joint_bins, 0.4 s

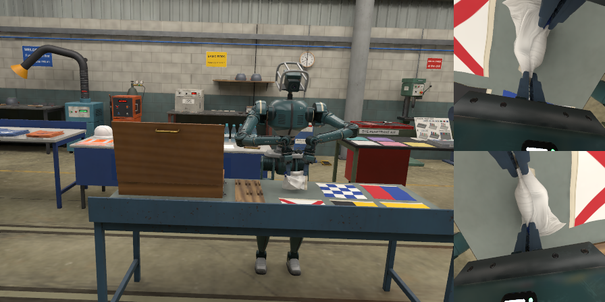R joints 56 26 -72 99 60 -87 -23, 439 -50 108, 6 14 -99, 100 0 6, 3. L joints 76 28 -96 98 74 -71 -18, 446 51 112, 7 -14 -99, -100 1 -7, 4. Torso joints 483. Base. Camera 2496 -443 663, -98 0 -20, -1 100 3

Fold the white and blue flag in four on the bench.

120 137 118 155 86 142 147 0 126 133 115 156 74 138 166 13 129 128 128 128
